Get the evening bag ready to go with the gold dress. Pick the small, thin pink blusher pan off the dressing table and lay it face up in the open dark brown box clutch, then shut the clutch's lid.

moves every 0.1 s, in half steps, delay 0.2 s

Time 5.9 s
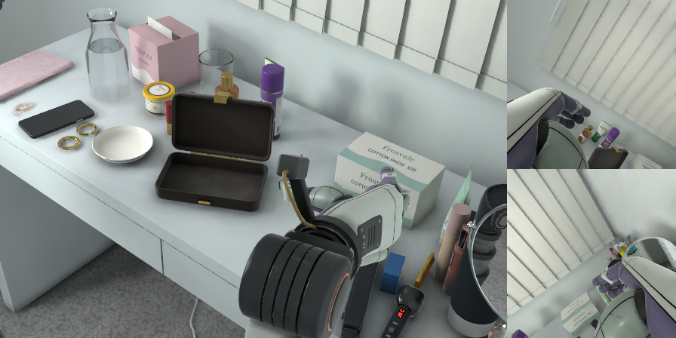C538 R528612390478534591598504522093t515490622i521603619m504605623r487605619l472601598e501675325 L397612493593531481479503402093t515510622i521397619m504395623r487394619l472399598e323675492

hold
Rm500499500
Ri498500500m500485501r500493502l500498501
Ri496500500m500461494r500464501l501481507
Ri495500500m501442477r501442485l504457503
Rm502448466r503438464l509439482
Rm502469470r504460461l509451468
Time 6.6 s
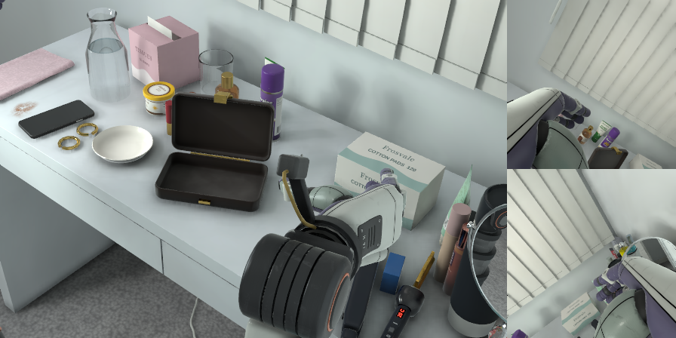C538 R528612390478534591598504522086t515490622i519603619m504579622r487584623l472591603e501675325 L397612494593531481479503402093t515510622i521397619m504395623r487394619l472399598e323675492

Ri499500500r503483471l507473470
Rm501497493r501496487
hold
R497504510497498498500t500504500i500497501r500500497l501500497
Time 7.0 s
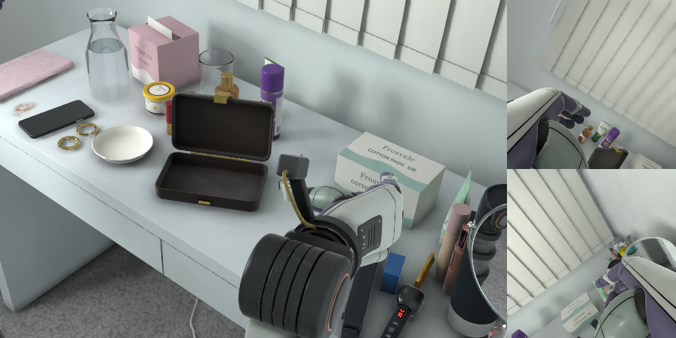C538 R528612390478534591598504522065t515490622i516603619m506537589r491532582l481533575e501675325 L397612494593531481479503402093t515510622i521397619m504395623r487394619l472399598e323675492

R492510529491494493500t500508500i500494502l501500498
R487520551484490488500t500510500i499491503
R481528569479486481500t500511499i499490502 L498498499
R479536578478484480500t500510496i499490497
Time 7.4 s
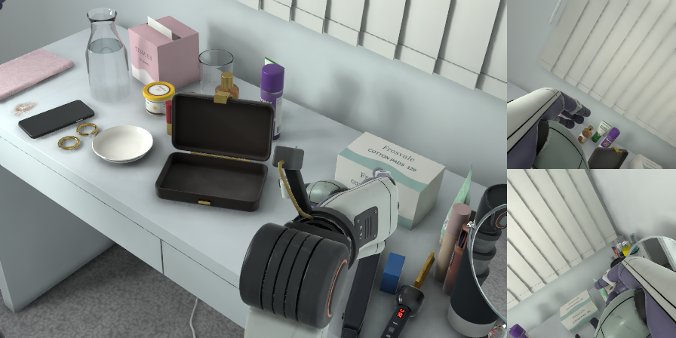C538 R527614394477540589597502525057t515496622i516599620m506537587r491532578l481532571e501674324 L397612494593531481479503402093t515510622i521397619m504395623r487394619l472399598e323675492

R481540579477484481500t500511489i500490492
R479544578475484480500t500510487i501490487
R479548578476484479500t501510489i502490487
R480554576478484480500t501506494i501496493e513476518
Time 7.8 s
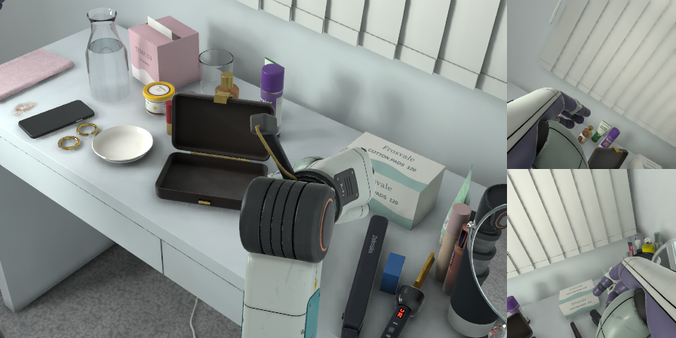C538 R523623411474559576593494537036t515510615i515586616m506537587r491532578l481532571e502668323 L397612493593532481479503402093t515510622i521397619m504395623r487394619l472399598e323675492

R481560572478484480500t501505497i501496496e516492538
R480562571476484479500t500504498i500497498m500499499r500499499l501500499e516504551
R480566566476484479500t501512497i502488495m500498496r500499496l501499497e514512557
R481570562478484480500t500500499i500500499m499500500r500499500l501500500
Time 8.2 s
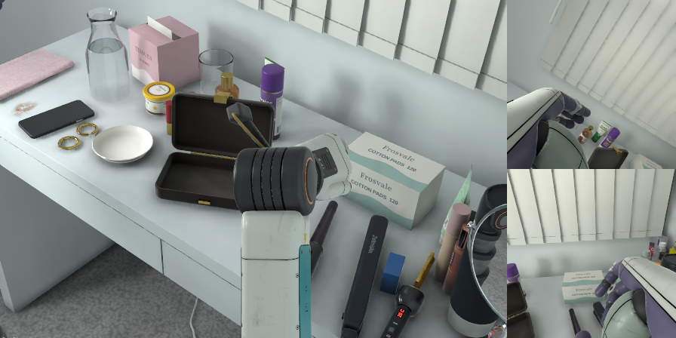C538 R519636427476576560586488550025t516518607i516578606m506536587r491532578l481532571e505663326 L397612494593532481479503402093t515510622i521397619m504395623r487394619l472399598e323675493

R484576556477484481500m500501501r500500501
R486578550475484480500
R488582544476486479500
R489588537478486480500
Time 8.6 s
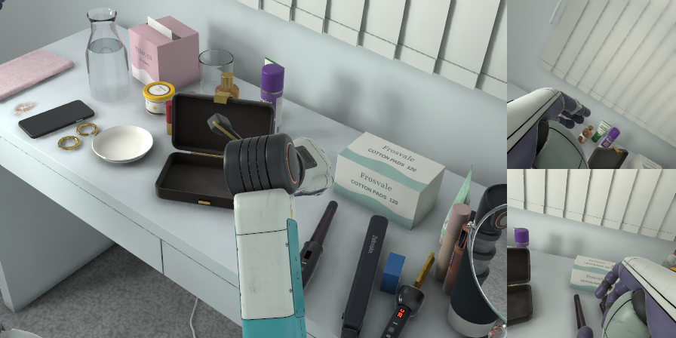C538 R516653440482589542577486563021t516520606i517576605m506536586r491531578l482532570e508666339 L397612493593532481479503402093t515510622i521397619m504395623r487394619l472399598e323675492

R489590530478484480500
R492580519478486483500
R495562509483490486500
R496536505492494491500
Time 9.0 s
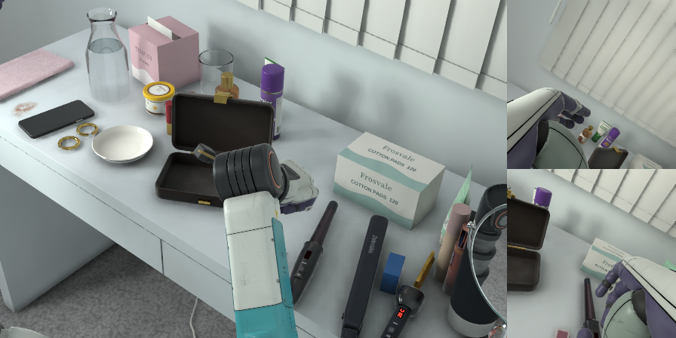C538 R514673447492597523567488574023t516519606i517577605m507537586r491531578l482532570e507671346 L397611493593532481479503402093t515510622i521397619m504395623r487394619l472399598e323675492

R499514502
hold
hold
hold
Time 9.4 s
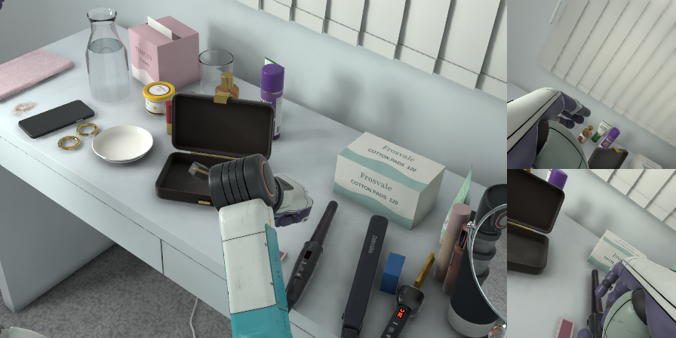C538 R514680448497599517563489577023t516519606i517577605m507537586r491531578l482532570e507674347 L397611494593531481479503402093t515510622i521397619m504395623r487394619l472399598e323675492

hold
R505518507489492491500
R512536514477486481500
R512546514473484479500
R507548511475484480500
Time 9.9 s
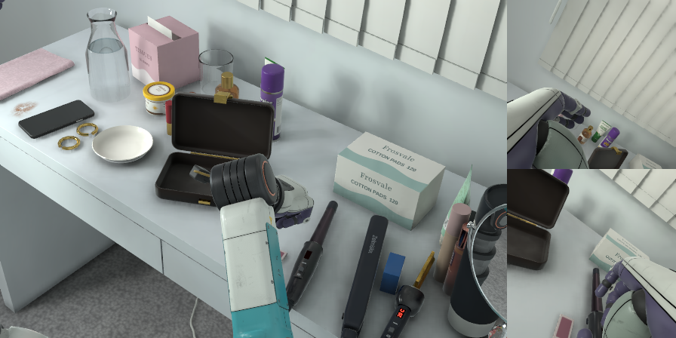C538 R515683449500599511560491580023t516519606i517577605m507537586r491531578l482532570e507674348 L397611494593531481479503402093t515510622i521397619m504395623r487394619l472399598e323675492

R502550504479486481500
R500554503484488485500 L500500500
R503552500491494493500 L504500501
R503540500
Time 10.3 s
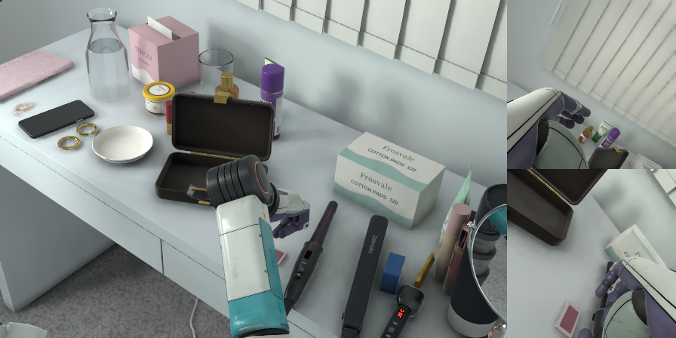C538 R517694450515599493549499587023t516519606i517577605m507537586r491531578l482532570e507675355 L396611493593531482480503402093t515510622i521397619m504395623r487394619l472399598e322675492

R501526498 L501498498
R500516497
R500508500
R498502503
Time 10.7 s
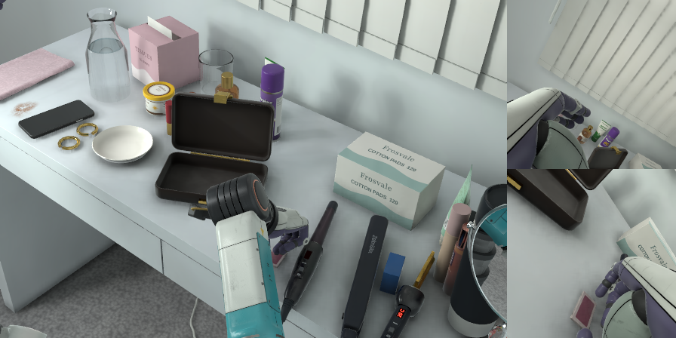C538 R518702450516598491548500588023t516519606i517577605m507537586r491531578l482532570e505678354 L397612493593532481479503402093t515510622i521397619m504395623r487394619l472399598e323675492

hold
hold
hold
hold
R500500500
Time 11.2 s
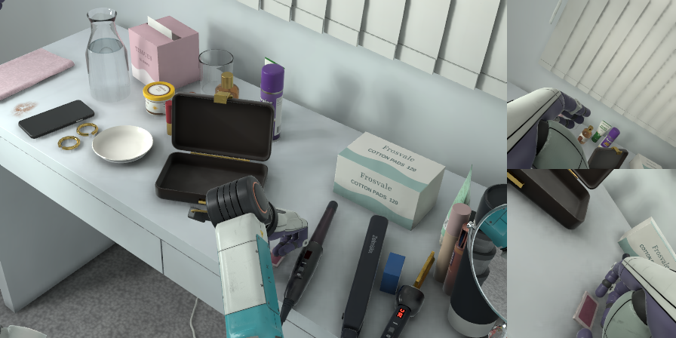C538 R518703450516598491548500588023t516519606i517577605m507537586r491531578l482532570e505679354 L397612494593531481479503402093t515510622i521397619m504395623r487394619l472399598e323675492

R500502500
R498506499
R500506497
R501504498
R501506498498500499500
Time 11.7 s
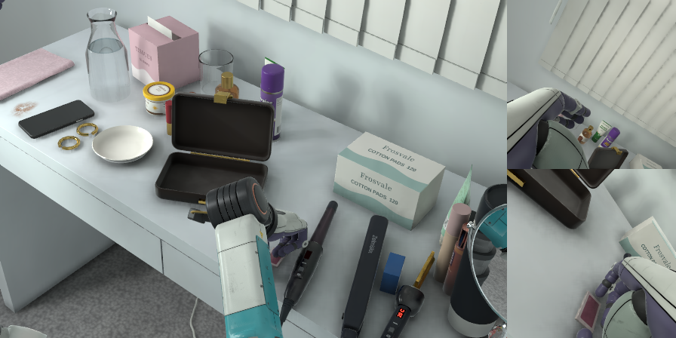C538 R517704450516598491548500588023t516519606i517577605m507537586r491531578l482532570e505679354 L397612494593531481479503402093t515510622i521397619m504395623r487394619l472399598e322675492

Rt500503499i500497501
Rt501506498i501494500
Rt501509498i501490500
R501508498t501504499i501491500
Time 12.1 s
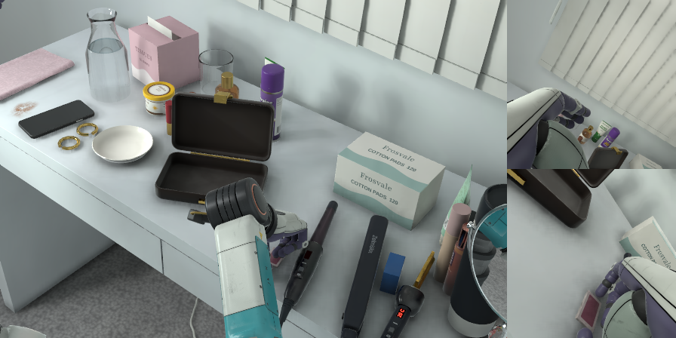C538 R518704450517598491548500588021t516520605i517577605m507537586r491531578l482532570e505679354 L397612493593531481479503402093t515510622i521397619m504395623r487394619l472399598e323675492

Rt500499500i500501501
Rt500502499i500499500m500499499r500500498l501500499
Rt500505499i500497499m500498496r500499496l501499497
R500506497t500506499l502499496
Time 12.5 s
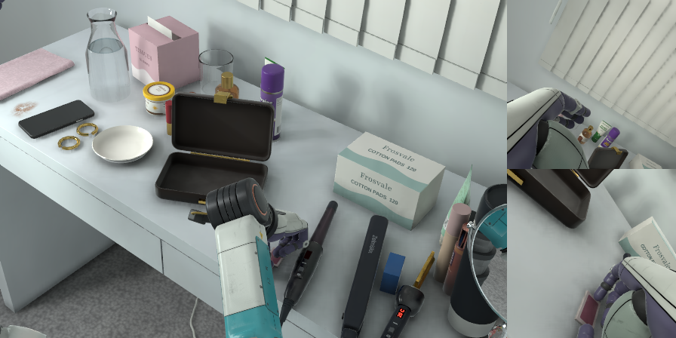C538 R518704451517598491548499588016t517523604i517571604m507536586r491531578l482532570e505679354 L397612494593531481479503402093t515510622i521397619m504395623r487394619l472399598e323675492

Rt501508498i501494499m500498496r500499496l502499496
Rm500498496r500499496l502500496
Rm500498496r500499496l502500496
Rm500499496r500499496l501500496
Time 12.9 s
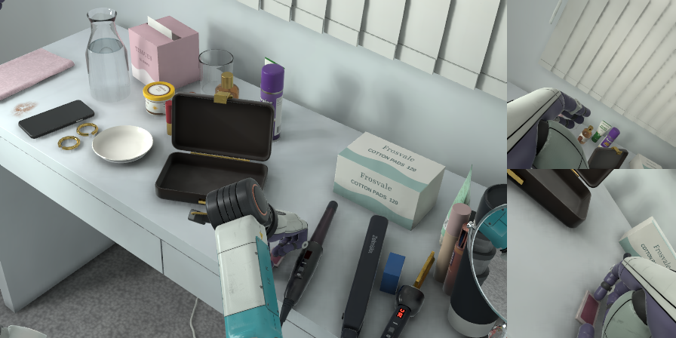C538 R518704450517598491548500588014t517524604i517571604m507534582r492530574l483531566e505679354 L397612494593531481479503402093t515510622i521397619m504395623r487394619l472399598e323675492

Rm500499496r500499496l501499496
R500504500m500499496r500499496l500500496
R500498497m500499496r500499496
R500490497m500499496r500499496
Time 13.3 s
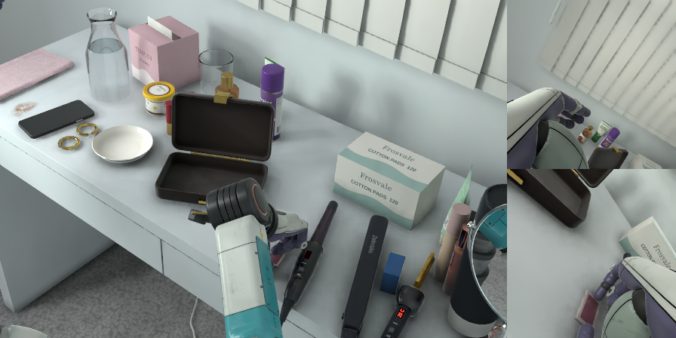C538 R518704450517598491548500588013t517524604i517571604m507532577r492529570l484530561e505679354 L397612494593531481479503402093t515510622i521397619m504395623r487394619l472399598e323675492

R500480497m500500496r500500496l500501498
R495470506500492503500t500505498i501494498
R490462515501478506500t499503499i500496499l501500500
R483460528501468506500t499502499i500497499m500501501r500501499l501500503
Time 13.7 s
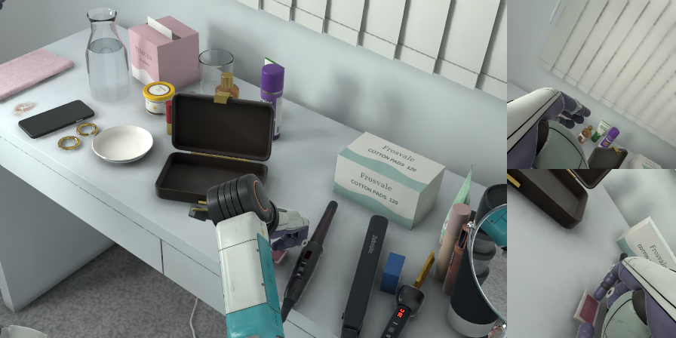C538 R518701450517598491547500588012t518525604i517572605m507532572r492528566l483531557e505678354 L397612493593531481479503402093t515510622i521397619m504395623r487394619l472399598e323675493

R473466540499464507500m500501503r500501501l501500504
R463470553499464507500t500502499m500501504l500500504
R456472562501464506500t501503499i501496498r499501501
R452478569499466507500t501504499i501495498m500500501r499500499 L503500500
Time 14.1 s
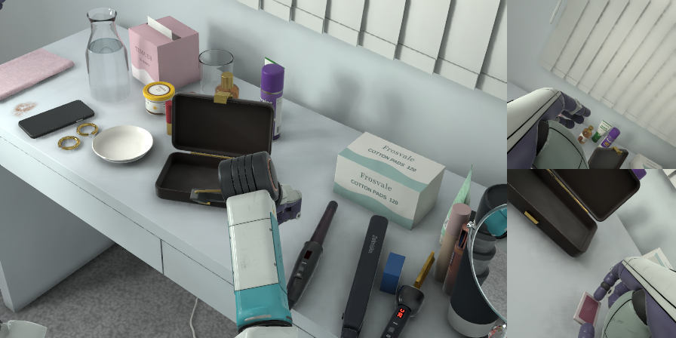C538 R513694458513599494524502597013t517524604i517572605m507533573r492529567l483531559e506675359 L397612494593532481479503402093t515510622i521397619m504395623r487394619l472399598e323675492

R450484575499466507500
R449488577501466508500t500504499i501496499r500500499 L500498500
R450492575501466508500 L500498500
R451496571501466506500t500505498i501495498m500500498r500500497l501500500
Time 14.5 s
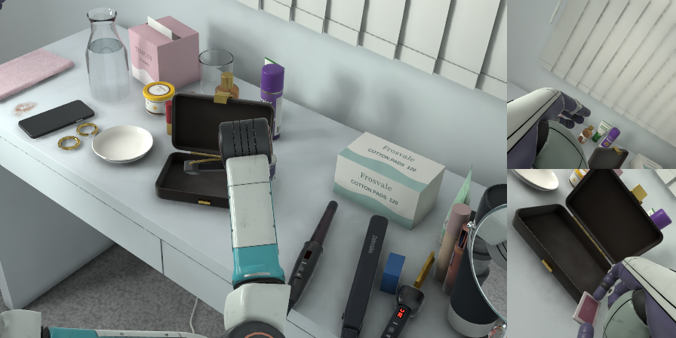C538 R502689474509600497497503600013t518524604i517572605m507533575r492529568l483531560e504674375 L397612494593532481479503402093t515510622i521397619m504395623r487394619l472399598e322675492

R452498567501466506500t500506499i501494498m500500497r500500496l501500499 L498500499
R460504557502466507500t500506498i501493497m500500496l501500498
R470508545502464507500t500507498i501492497r500500496
R481510531501468506500l501500499
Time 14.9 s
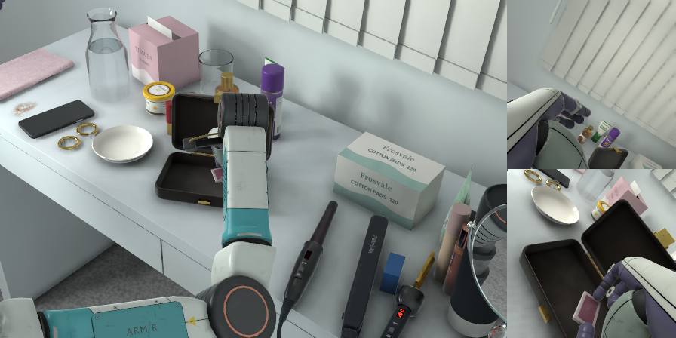C538 R492689490504600499471503596013t517524604i518572605m507533573r492529566l483531559e499672392 L397612494593531481479503402093t515510622i521397619m504395623r487394619l472399598e322675492

R490508515501478506500m500500499
R496506505502486504500
Rt500506498i501493497m500500499 L501498498
Rt500504499i500496499
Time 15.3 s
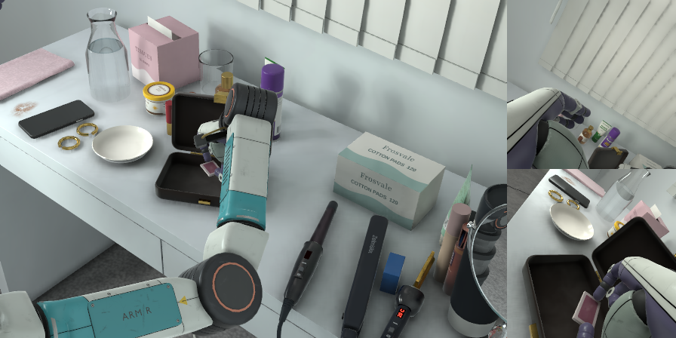C538 R488691496500600500451500587013t517524604i518572605m507533571r492529564l483531557e494671401 L397612494593531481479503402093t515510622i521397619m504395623r487394619l472399598e322675492

Rt500503499m500500502r499500500l501500503
Rm500500504r499500502l501500504
Rm500500505
Rr500500502l501500503
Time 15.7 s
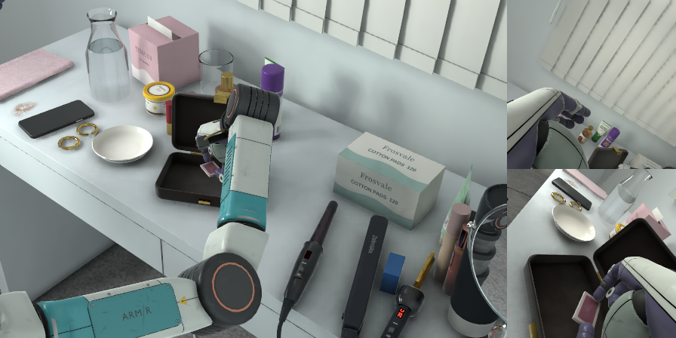C538 R488691496499600500450500587013t517524604i517572605m507533571r492529565l483531558e494671401 L397612494593531481479503402093t515510622i521397619m504395623r487394619l472399598e322675492

R501498498498500499500
hold
hold
hold
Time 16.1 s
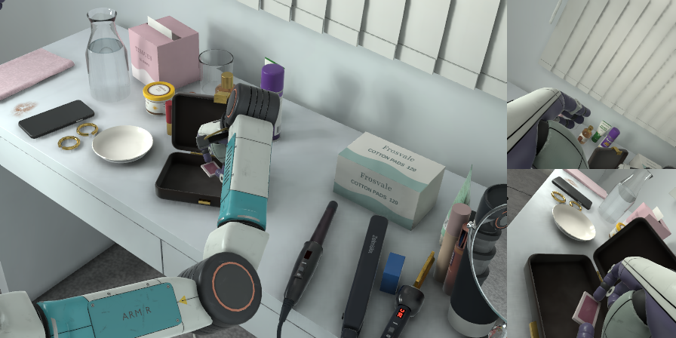C538 R489691496500600500450500587013t517524604i517572605m507533575r492529568l483530560e494671401 L397612494593531481479503402093t515510622i521397619m504395623r487394619l472399598e322675492

R500520510
R499540517
R499546514
R501540506
R500528500
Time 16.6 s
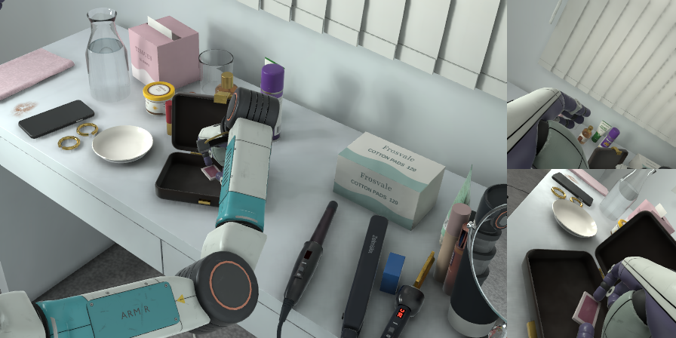C538 R489696498500600499450500587013t517524604i517572605m507533575r492529568l483530561e493672403 L397612494593531481479503402093t515510622i521397619m504395623r487394619l472399598e322675492

R498518499
hold
hold
Rm500500501
